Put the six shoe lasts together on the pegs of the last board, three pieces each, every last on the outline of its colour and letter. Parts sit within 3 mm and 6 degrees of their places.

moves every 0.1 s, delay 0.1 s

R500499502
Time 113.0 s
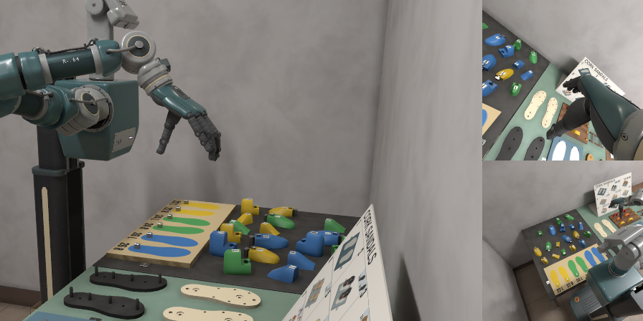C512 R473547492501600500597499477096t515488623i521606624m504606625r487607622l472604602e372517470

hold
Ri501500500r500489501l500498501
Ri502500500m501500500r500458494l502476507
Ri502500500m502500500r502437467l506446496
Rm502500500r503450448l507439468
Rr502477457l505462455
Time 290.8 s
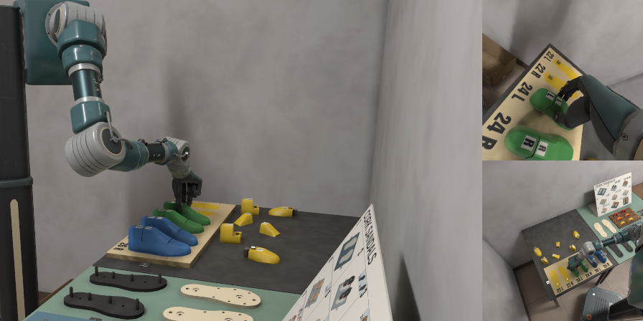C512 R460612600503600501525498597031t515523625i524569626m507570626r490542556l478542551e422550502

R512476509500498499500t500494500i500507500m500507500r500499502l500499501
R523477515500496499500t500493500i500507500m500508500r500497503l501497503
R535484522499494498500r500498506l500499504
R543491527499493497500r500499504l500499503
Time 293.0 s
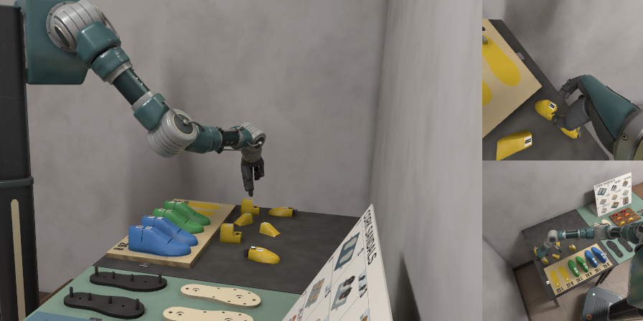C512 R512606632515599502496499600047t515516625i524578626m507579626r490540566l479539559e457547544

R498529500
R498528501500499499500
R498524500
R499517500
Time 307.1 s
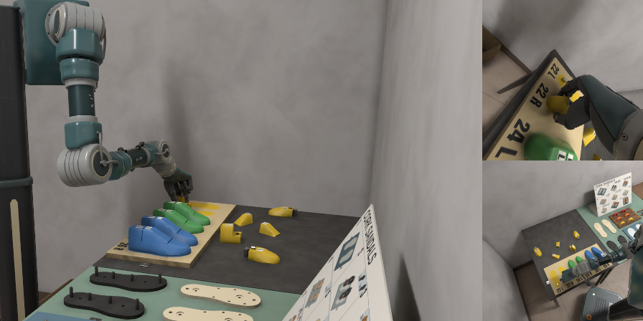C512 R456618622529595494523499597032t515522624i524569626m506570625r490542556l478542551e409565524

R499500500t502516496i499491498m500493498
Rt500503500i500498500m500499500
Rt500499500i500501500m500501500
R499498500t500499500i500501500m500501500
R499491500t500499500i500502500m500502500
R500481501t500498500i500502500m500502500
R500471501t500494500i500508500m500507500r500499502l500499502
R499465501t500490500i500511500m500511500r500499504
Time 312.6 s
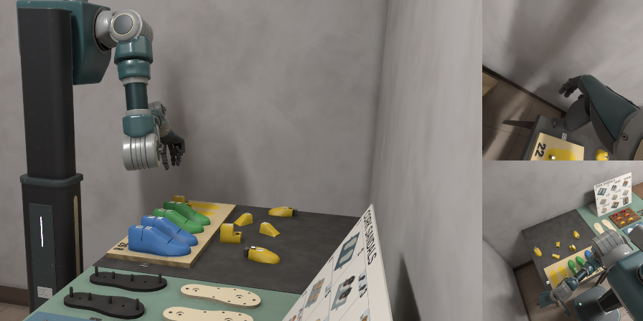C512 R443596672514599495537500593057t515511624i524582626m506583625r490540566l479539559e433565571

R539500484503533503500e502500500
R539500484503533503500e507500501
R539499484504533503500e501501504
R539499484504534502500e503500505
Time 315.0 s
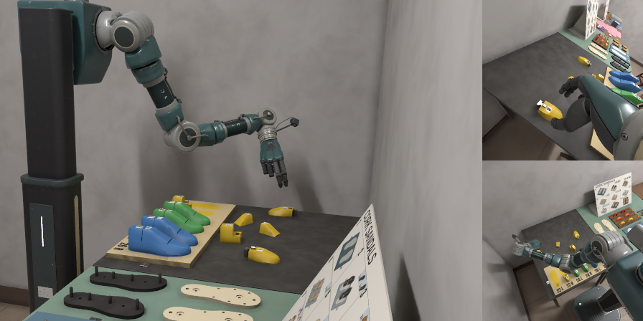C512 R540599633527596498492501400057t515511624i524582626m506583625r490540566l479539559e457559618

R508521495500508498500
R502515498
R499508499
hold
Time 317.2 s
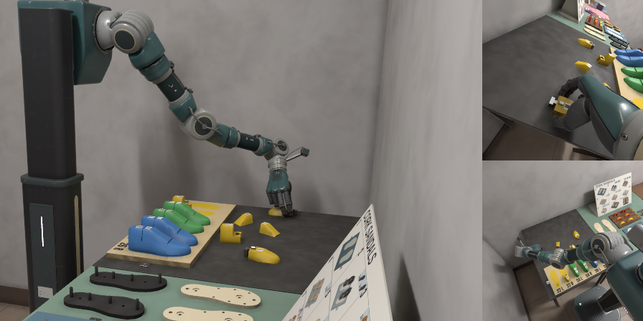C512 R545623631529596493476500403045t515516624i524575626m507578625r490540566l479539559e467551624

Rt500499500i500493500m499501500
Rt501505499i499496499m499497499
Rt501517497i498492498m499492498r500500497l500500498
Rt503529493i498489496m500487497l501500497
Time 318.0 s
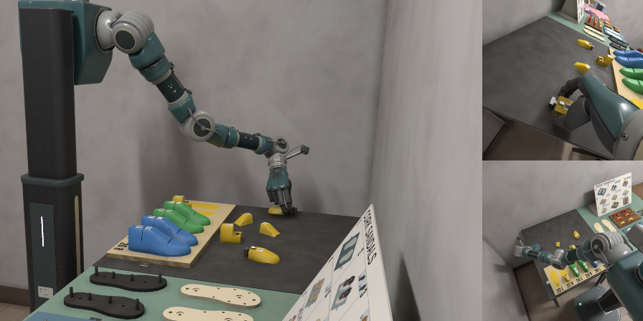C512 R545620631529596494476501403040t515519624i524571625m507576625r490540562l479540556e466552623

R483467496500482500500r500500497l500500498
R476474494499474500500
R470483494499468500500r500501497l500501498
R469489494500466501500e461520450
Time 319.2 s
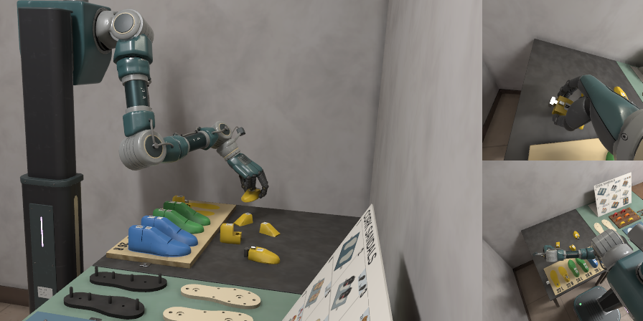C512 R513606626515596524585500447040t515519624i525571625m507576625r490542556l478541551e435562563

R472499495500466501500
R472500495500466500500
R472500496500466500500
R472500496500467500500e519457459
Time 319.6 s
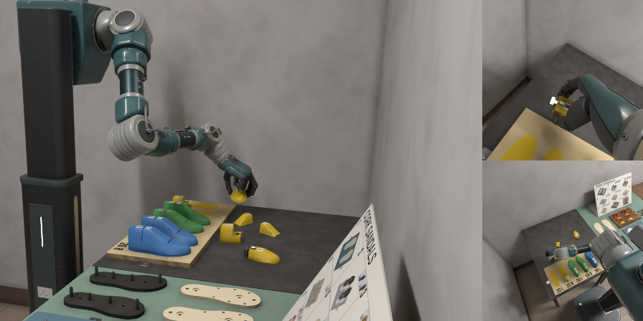C512 R501606624502596527600500492040t515519624i525571625m507576625r490542556l478541551e433551543

R472499496500467500500e528453464
R472500496500466500500
R472500497500466500500
R472500498500466500500
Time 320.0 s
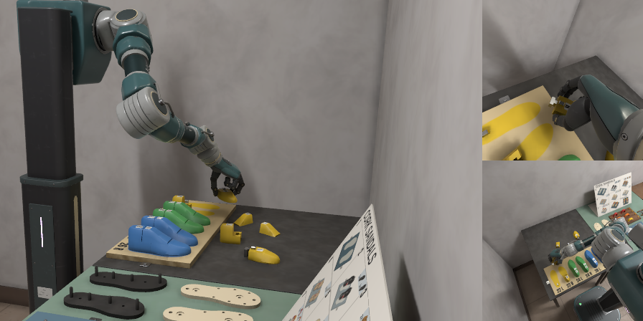C512 R489606622490596524592500539040t515519624i525571625m507576625r490542556l478541551e442533528

R474500498500468500500
R477501498500472500500e539465500
R479501498500474501500e520481501
R479501499500475501500e504494499
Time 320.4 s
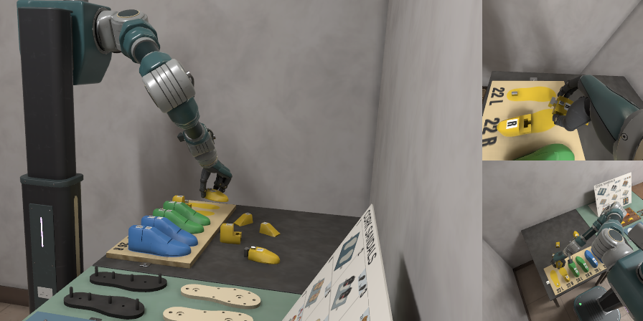C512 R478607620481597518568500574040t515519624i525571625m507576625r490542556l478541551e457517525

R479501499500475500500e501499500
R479502499500476499500e506498502
R481503499500477500500e511496504
R483505499500480500500e515496506
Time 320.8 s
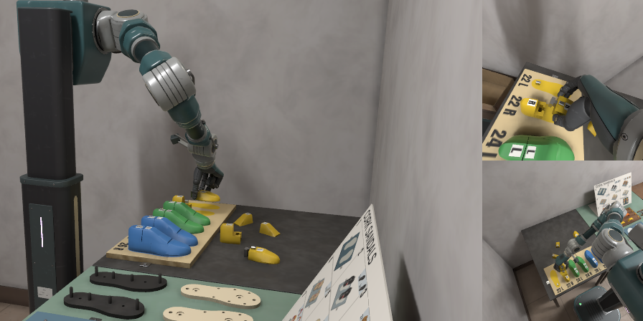C512 R470607619477597510539500592040t515519624i525571625m507576625r490542556l478541551e458516524

R489509500500487500500e516498508
R494511500500494500500
hold
R498502501
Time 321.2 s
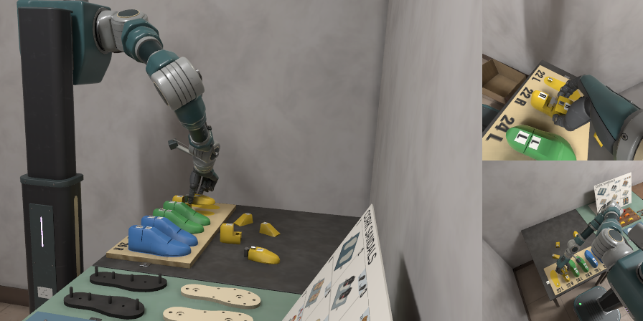C512 R466611618475597506524500597040t515519624i525571625m507576625r490542556l478541551e462515527

hold
hold
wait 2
R500500503
hold
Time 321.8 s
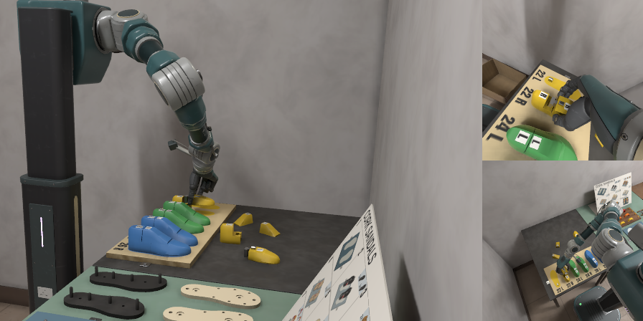C512 R466611618475597507524500597040t515519624i525571625m507576625r490542556l478541551e462516527

hold
hold
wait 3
R499500502
R499501502500502499500
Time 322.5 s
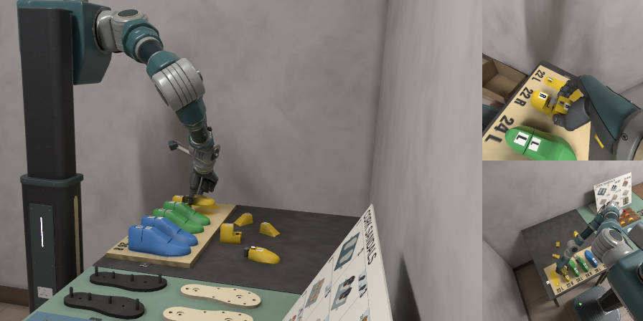C512 R466611619475597507524500597040t515519624i525571625m507576625r490542556l478541551e463516527

R499503502500502498500
R498504501
R499505501
R500506502
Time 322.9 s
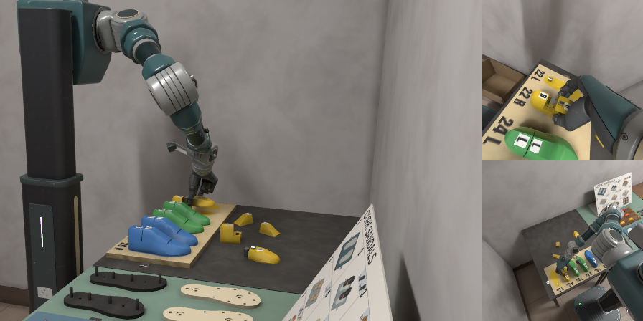C512 R466613619477597507526499597040t515519624i525571625m507576625r490542556l478541551e459519527

R499506501
R499506501
R499506501
R499506501
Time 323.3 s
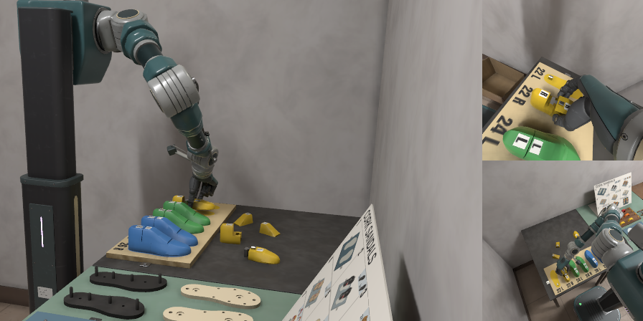C512 R466615619477597507526499597040t515519624i525571625m507576625r490542556l478541551e460520528

R499505501
R499505501
R499505502
R499506501
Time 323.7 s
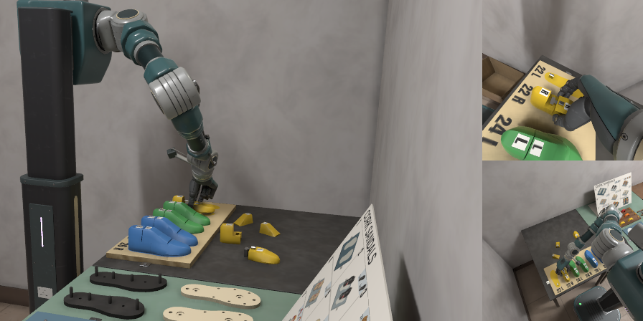C512 R466618619477597507526499597040t515519624i525571625m507576625r490542556l478541551e460521529

R499506501
hold
hold
hold
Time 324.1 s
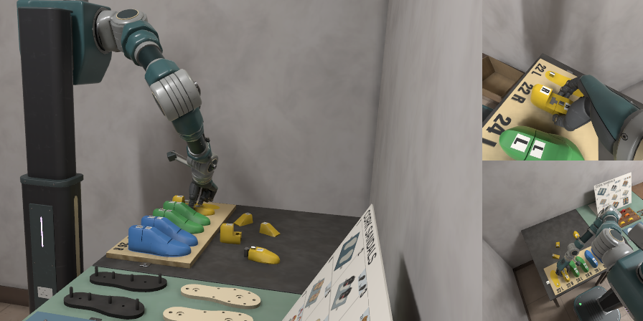C512 R466620619477597507526499597040t515519624i525571625m507576625r490542556l478541551e461522529

R499499502t501523495i498488497m500489497r499501500
Rt500509499i499495499m500496499r500501500
R499499502t500499500i500501500m500501500r500499500
R499498502r500499500
R499490501t501499500i500502500m500502500
R500481501500502500500t500499500i500502500m500502500
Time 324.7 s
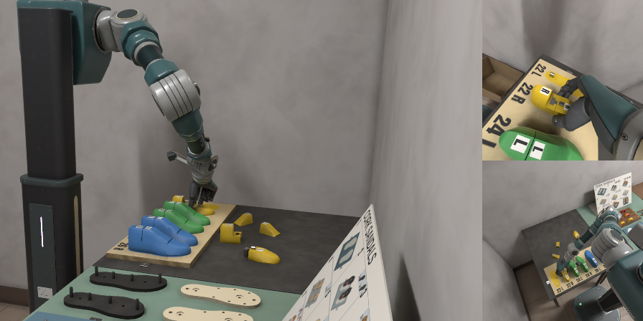C512 R466619620477597507526499597043t515516624i524572625m507577625r490542556l478541551e460522529

R503473500500509500500t500495500i500506500m500505500r500500501l500500501
R508471498499517498500t500494500i500509500m500506500r500500503
R514475496498524497500m499504500r500499503l501498505
R518483495498530497500t500498500m499501500r500499507l500499503
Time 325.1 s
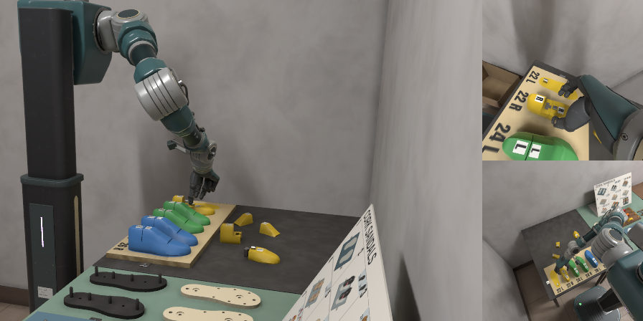C512 R468610620478597510537499593052t515513624i524578625m507582625r490541558l478541552e449523524

R521490495498533497500i499502500l501497504
R521494495497534497500l501498503
R520496495496534497500r500500502l501499503
R520498495496534498500r500500502e455535538
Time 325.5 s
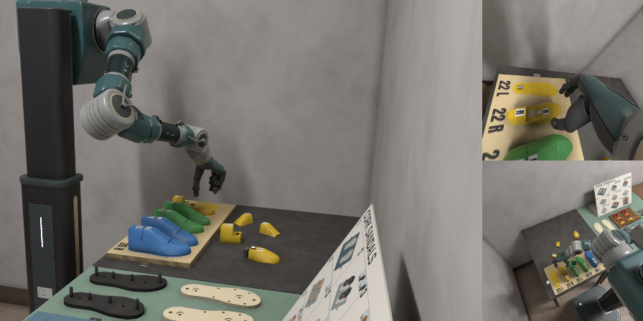C512 R477604617487598515573499568057t515510624i524583625m506583625r490540564l479538557e419537528

R520499496496534498500e476527533
R521500496496534498500l500501501e493523528
R521500497495534498500e504522526
R521500497495533499500e514521524
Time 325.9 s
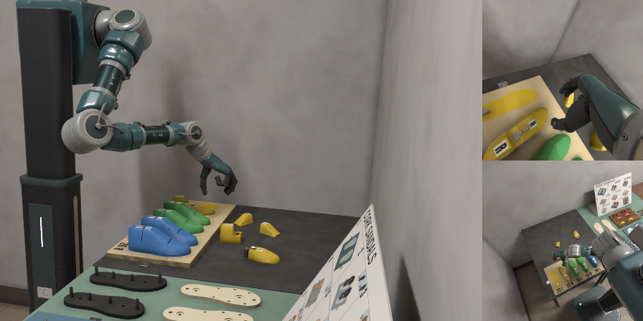C512 R485603614496599514596500526057t515510624i523583625m506583625r490540566l479539559e406548541

R521500498496533500500e525520521
R521501497496534500500e534518519
R522501497496534500500e541516519
R522501497495533501500e546513520
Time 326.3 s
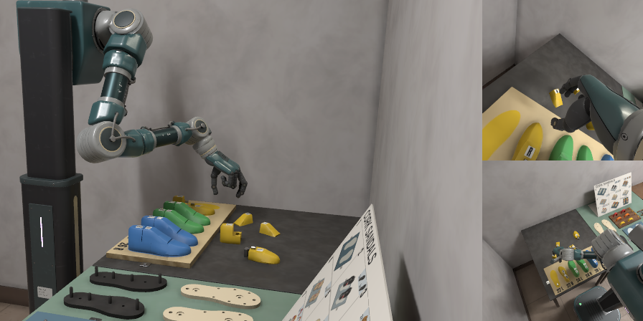C512 R494604612501600509598501479057t515510624i523583625m506583625r490540566l479539559e413556550

R521502497496532502500e550509519
R521502497496530502500e549506519
R518503497497526502500e536507522
R514504498498522502500e521508525
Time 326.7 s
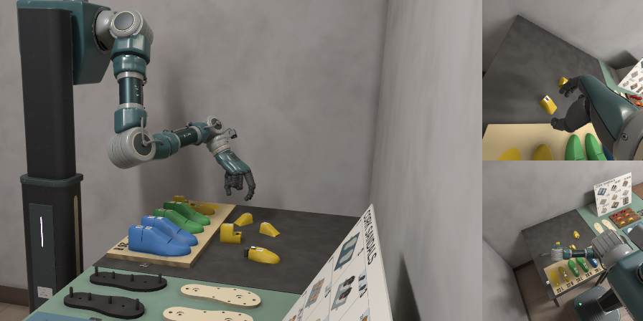C512 R503605610502600503578500438057t515510624i523583625m506583625r490540566l479539559e431560557

R508508499499514501500
R503510500499507500500
R500508499499502500500
hold
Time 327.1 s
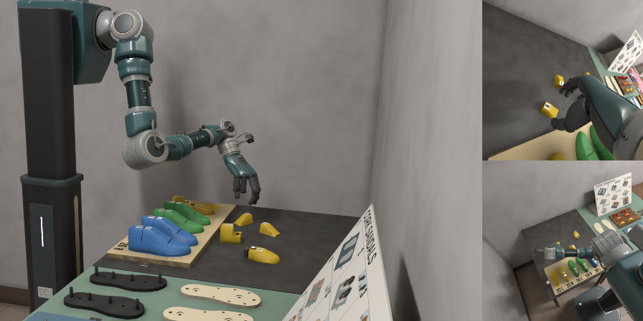C512 R507608610501600501562500422057t515510624i523583625m506583625r490540566l479539559e436563565

hold
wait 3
R500499500
hold
hold
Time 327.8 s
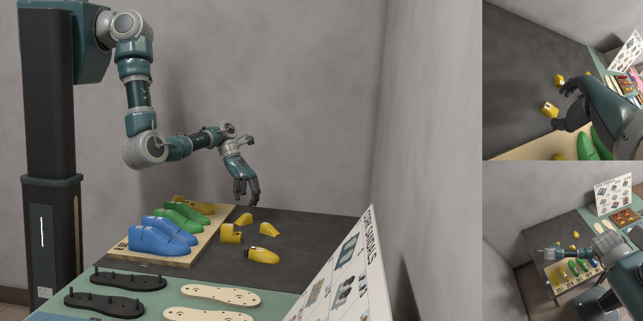C512 R507608609500600500562500422057t515510624i523583625m506583625r490540566l479539559e436563565

hold
R499511500t500505500i500495500m500495500
R499522500
R498529499t500505500i500495500m500495500
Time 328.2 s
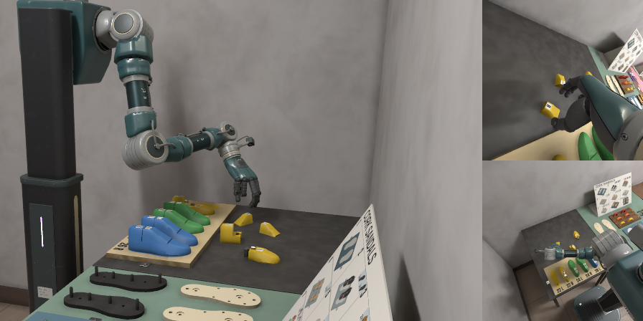C512 R507611609500600500562500422053t515513624i523580625m506581625r490540566l479539559e436563566

R499528500501500500500t500504500i500496500m500496500
R499523500t500504500m500496500
R499517500t501506500i500497500r500500499
R499509500t500501500i500499500r499500500
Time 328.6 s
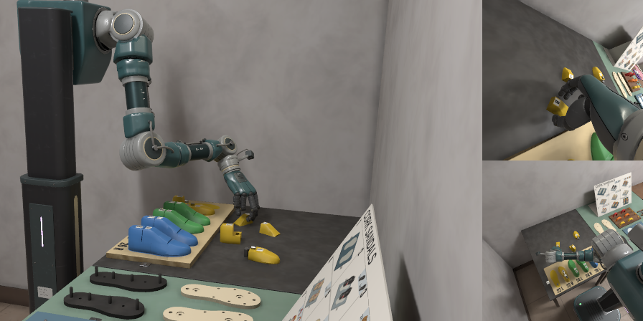C512 R507622609500600501562501422042t515518624i523575625m506575625r490540566l479539559e434564567

R499503500t500504500i500497500m500498500r500500499
Rt500499500i501500500m500500501r500500501e504499497
Rm500501500
Ri500501500
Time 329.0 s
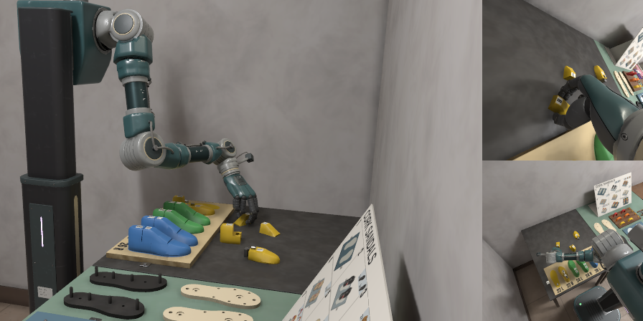C512 R507624609500600501562501422038t515520624i524574625m506574625r490540566l479539559e434564567

Rt500503500i500497500m500497500
Rt500505500i500495500m500495500
Ri500495500r500500499
Rt500504500i500495500m500495500
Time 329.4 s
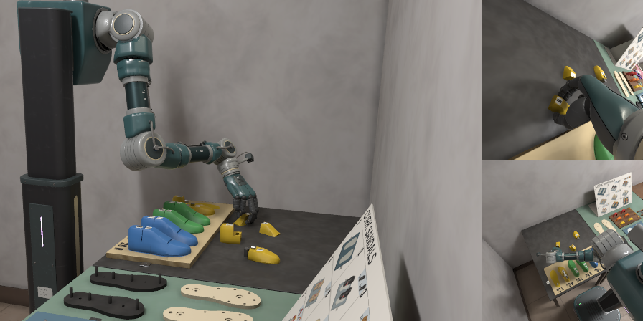C512 R507623609500600501562501422033t515523624i524571625m506571625r490540567l479539559e435564567

Rt500504500i500495500m500495500
Rt500504500i500495500m500495500
Rt500503499i499498499m500499499
Rt501511497i499496498m500496498r500500498l500500499
Rt501519495i499492498m500493497r500500497l500500497
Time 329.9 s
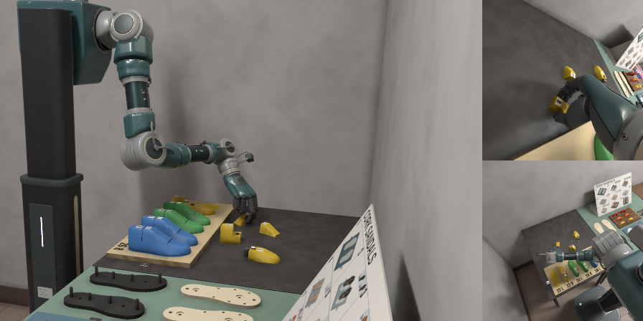C512 R507623609500600501562501422027t515524625i524567626m506567626r490540566l479539559e435564567

Rt502520494i499491498m500492497r500500497l501500497
R499498500i499490498m500491497r500500497
R499490500i498489497m500490497r500500497l501501498
R499480500500499500500l500500498
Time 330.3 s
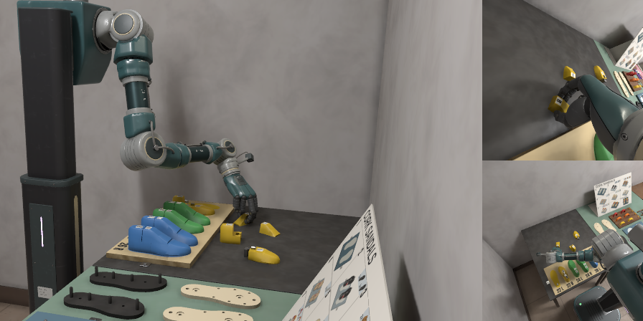C512 R507623609500600501562501422025t515527624i524567625m506567625r490540562l479539556e435564567

R496469501500494500500r500500497l500500498
R491465502500487500500l500500498
R484469503500478500500
R479478505500470500500t501519495r500501498l500501498e498480460
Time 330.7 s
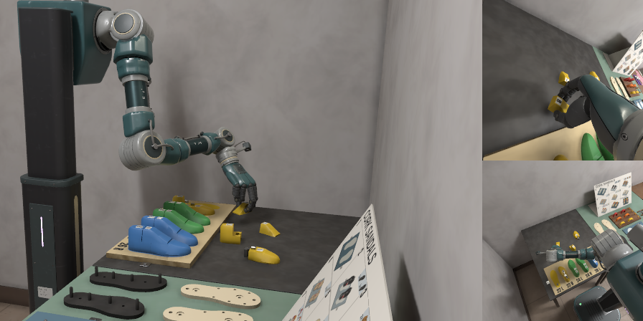C512 R506612610500600501569501428025t515527624i524567625m507567625r490540559l479540554e434562563

R476486505500466500500e499475456
R476491506500466500500e501472457
R476495506500466500500r500501499l500501499e502470460
R476497506500465500500e506467462
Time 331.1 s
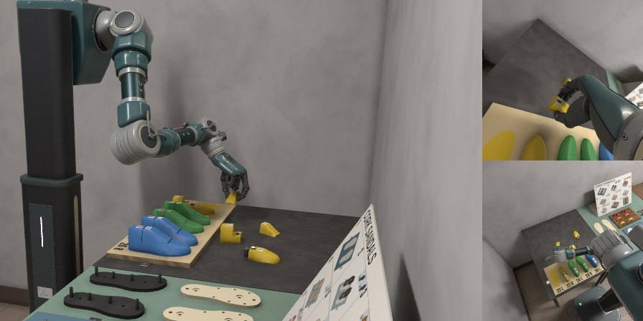C512 R497606612500600501593500464025t515527624i524566625m507567625r490541557l478541552e434553546

R476498506500465500500e509465465
R476499506501465500500i499490497r499501499e514463469
R477500506501466500500e518462473
R477500506500466500500
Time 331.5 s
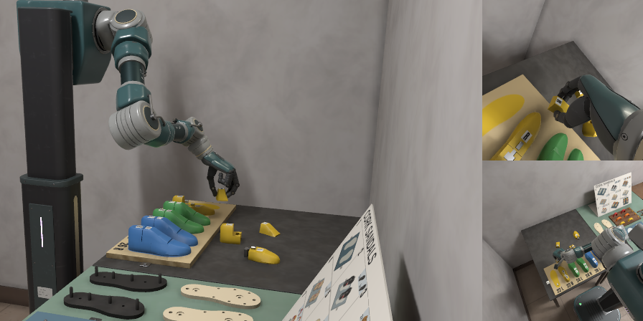C512 R487605614500600500599500513025t515527624i524566625m507567625r490542557l478542551e437539532

R477500506500465500500
R477501506501465501500
R477501506501465501500e537463493
R477501507500466500500e537468498
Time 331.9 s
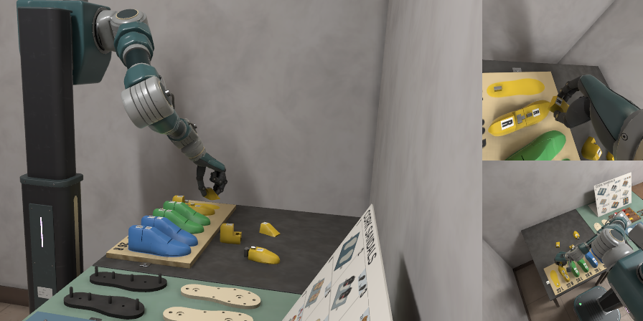C512 R478605616500600500581500558025t515527624i524566625m507567625r490542556l478542551e447525524

R477502506500467500500e520480499
R478503506500468501500e503493498
R481503505501472500500e500498499
R485504505501477500500e507498502
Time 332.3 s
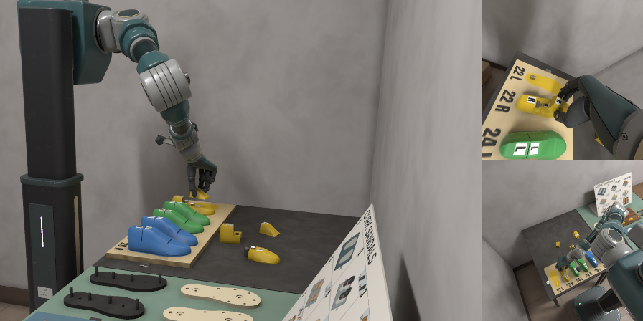C512 R469606618500600500545500589025t515527624i524566625m507567625r490542556l478542551e455517524

R491509503500485500500e510499504
R496511502500493500500
R498508501
R499503501500499500500
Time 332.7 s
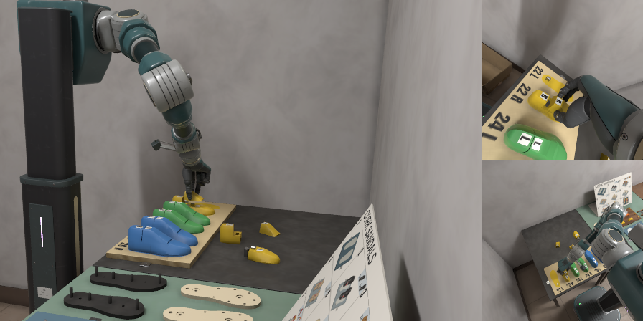C512 R465609619500600501524499597025t515527624i524566625m507567625r490542556l478542551e457517525

hold
R499500500
hold
Rt503519494m499491496r500501499
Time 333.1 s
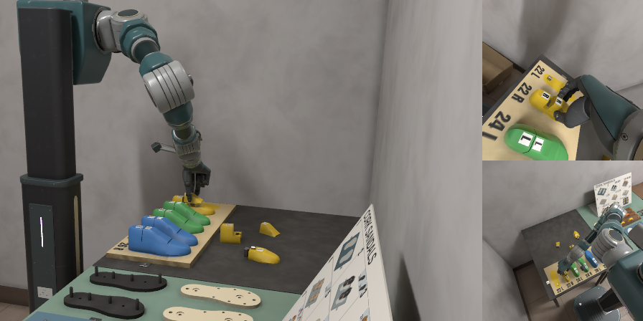C512 R464609619500600501523499597025t515527624i524566625m507567625r490542556l478542551e457517525

hold
hold
hold
hold
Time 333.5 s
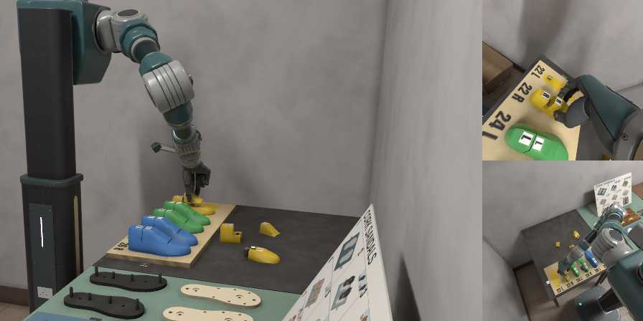C512 R464609619500600501523499597025t516526624i524566625m506566625r490543556l478542551e457517525

R499500502
hold
hold
hold
hold
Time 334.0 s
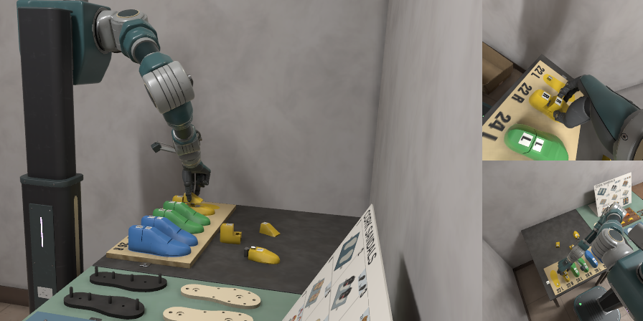C512 R464609619500600501523499597025t516526624i524566625m506566625r490543556l478542551e457517525

hold
Rt501520494m500492497
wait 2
R498501502500500501500
R497502503500499501500
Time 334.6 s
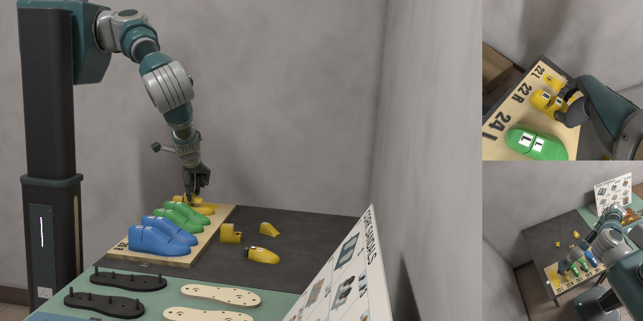C512 R464609619500600501523499597025t516527624i524566625m506566625r490543556l478542551e457517525

R496502503500498501500
R496503502
R498504502
R499506501
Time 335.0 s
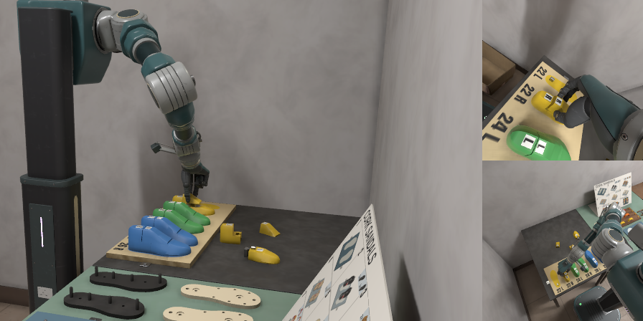C512 R463611620499600501521499598025t516527624i524566625m506566625r490543556l478542551e459518526

R499506501500500501500
R499506501
R499506502
R500500501
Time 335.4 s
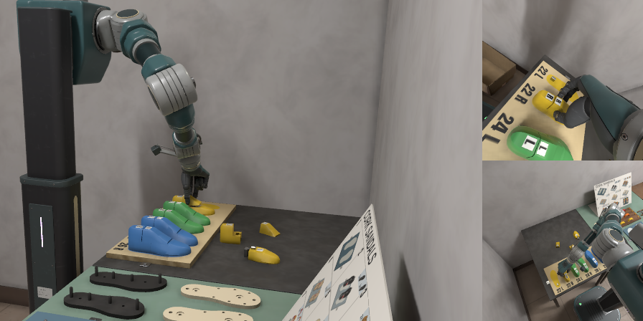C512 R463612620498600502521499598025t516526624i524566625m506566624r490543556l478542551e459519527

R500500499
hold
hold
hold
R499501501
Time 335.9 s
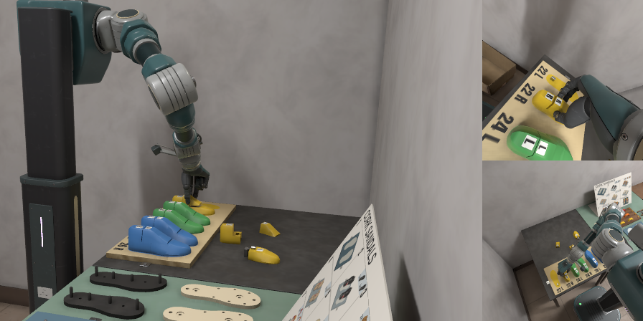C512 R463612620498600501521499598025t515526624i524566625m506566624r490543556l478542551e459519527

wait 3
R500498500499501500500
R500495500499502501500
R500495501
hold
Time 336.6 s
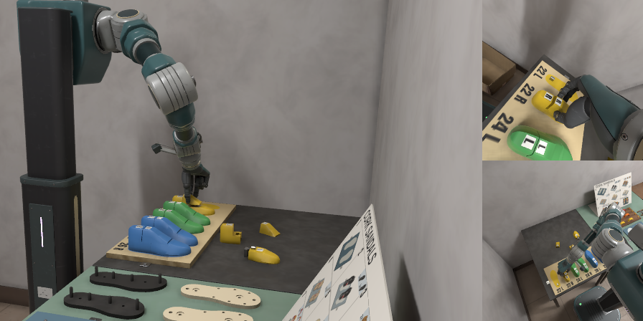C512 R463611620497600501523500597025t515526624i524566625m506566625r490543556l478542551e459518526

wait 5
R499500501
R498501501499500499500
R497503501
R498505501
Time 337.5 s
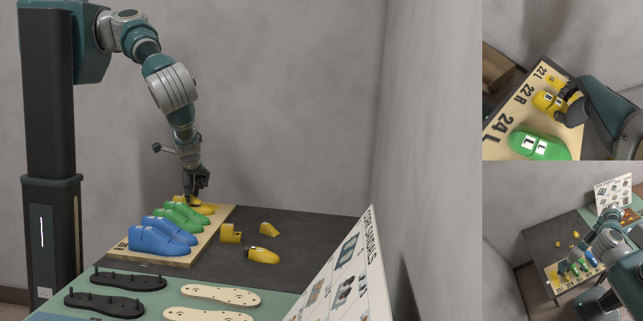C512 R463611620497600500523501597025t515526624i524566625m506566625r490543556l478542551e459518526

R499506501
R499505501
R499506501
R500500500
